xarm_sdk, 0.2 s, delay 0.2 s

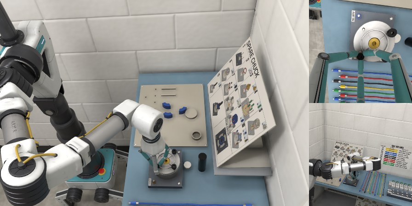R 481 -304 85, 0 0 -100, 91 -41 0, 14, tips 0 -13 199, 12 7 199, -12 7 199. Base. Camera 591 -821 1073, -10 64 -76, 99 5 -9
arm.set_servo_cartesian([481.3, -303.6, 84.8, -179.9, 0.0, 65.6])
arm.set_gripper_position(69)
arm.move_thumb(0.0, -13.3, 199.0)
arm.move_index(11.7, 6.6, 198.9)
arm.move_middle(-11.5, 7.5, 199.3)
base.move(0.0, 0.0, 0.0)

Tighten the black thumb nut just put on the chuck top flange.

arm.set_servo_cartesian([480.9, -303.9, 85.0, -179.9, -0.1, 8.5])
arm.set_gripper_position(0)
arm.move_thumb(0.0, 2.2, 193.3)
arm.move_index(-6.2, -2.2, 191.6)
arm.move_middle(6.7, -6.3, 190.5)
base.move(0.0, 0.1, 0.0)
